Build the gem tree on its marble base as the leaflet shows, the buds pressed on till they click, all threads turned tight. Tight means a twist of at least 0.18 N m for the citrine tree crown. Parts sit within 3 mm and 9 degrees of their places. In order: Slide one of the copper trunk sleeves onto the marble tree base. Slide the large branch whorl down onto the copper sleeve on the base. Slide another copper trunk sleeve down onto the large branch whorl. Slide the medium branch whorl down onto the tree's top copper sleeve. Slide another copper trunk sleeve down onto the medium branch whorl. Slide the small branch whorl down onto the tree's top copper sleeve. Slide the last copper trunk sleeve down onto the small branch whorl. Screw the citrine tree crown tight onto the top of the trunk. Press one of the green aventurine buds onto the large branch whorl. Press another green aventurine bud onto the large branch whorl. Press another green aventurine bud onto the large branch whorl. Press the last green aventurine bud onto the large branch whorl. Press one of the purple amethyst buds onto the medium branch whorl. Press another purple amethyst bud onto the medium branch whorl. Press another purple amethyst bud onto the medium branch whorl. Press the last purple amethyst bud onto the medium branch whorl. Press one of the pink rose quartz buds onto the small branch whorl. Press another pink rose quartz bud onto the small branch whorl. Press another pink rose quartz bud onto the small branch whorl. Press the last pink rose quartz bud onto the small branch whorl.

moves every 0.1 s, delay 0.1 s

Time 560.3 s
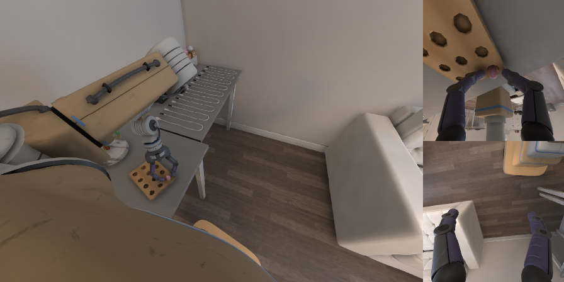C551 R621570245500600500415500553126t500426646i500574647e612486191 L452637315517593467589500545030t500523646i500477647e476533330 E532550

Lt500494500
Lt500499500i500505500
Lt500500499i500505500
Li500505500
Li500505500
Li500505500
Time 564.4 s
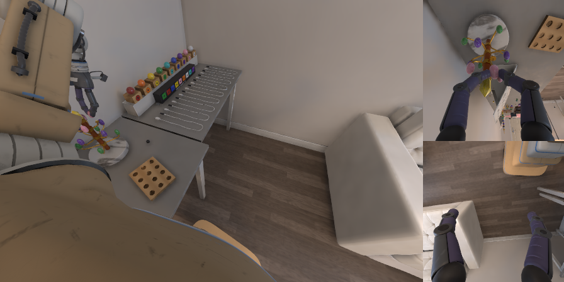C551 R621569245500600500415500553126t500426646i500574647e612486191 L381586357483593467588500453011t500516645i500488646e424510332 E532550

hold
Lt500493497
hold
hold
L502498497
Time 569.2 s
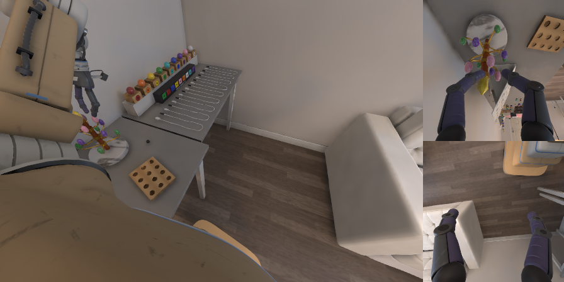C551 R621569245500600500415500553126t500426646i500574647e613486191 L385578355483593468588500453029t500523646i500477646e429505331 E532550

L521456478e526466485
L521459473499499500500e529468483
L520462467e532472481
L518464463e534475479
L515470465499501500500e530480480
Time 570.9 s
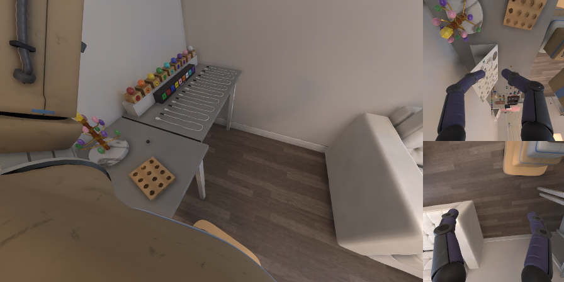C551 R621570245500600500415500553126t500426646i500574647e612487191 L398552330483593467588500453029t500523646i500477646e455485315 E532550

hold
hold
hold
hold
hold
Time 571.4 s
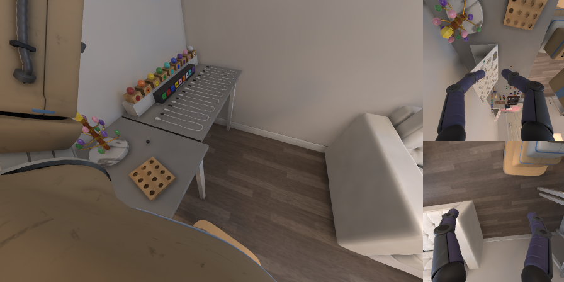C551 R621570245500600500415500553126t500426646i500574647e612487191 L398552330483593467588500453029t500523646i500477646e455485315 E532550

hold
hold
hold
hold
hold
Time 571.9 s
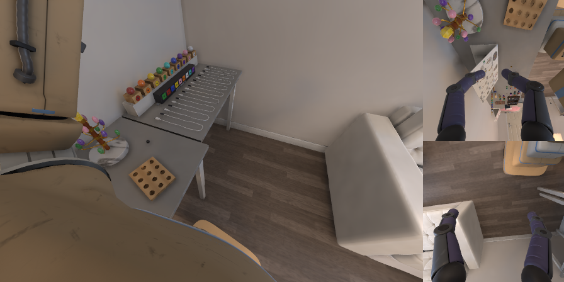C551 R621570245500600500415500553126t500426646i500574647e612487191 L398552330483593467588500453029t500523646i500477646e455485315 E532550

done
